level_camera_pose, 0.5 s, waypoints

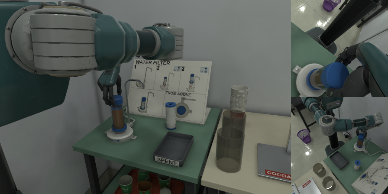R -148 322 820, 3 99 11, -38 11 -92, 50, tips 15 12 124, 24 78 125, 6 78 125, -10 43 56, -22 42 51. Camera 499, -3 37 93, 100 7 0
R463581455503599511462511408050t500500500i500500500m500500500r500500500l500500500

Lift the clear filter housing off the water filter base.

R464580455494599509552511415036t503535491i498481496m500482494r500499500
